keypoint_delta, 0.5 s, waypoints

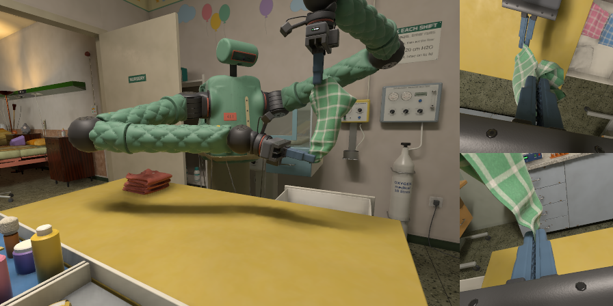R 210 113 601, 85 20 -49, -50 0 -86, 2. L 231 -89 627, -1 100 -1, 50 1 87, 4. Base. Camera 1143, 0 16 99, 100 2 0

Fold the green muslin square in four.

R447436531478566509482566517 L499499501503501504498501496 B500500500
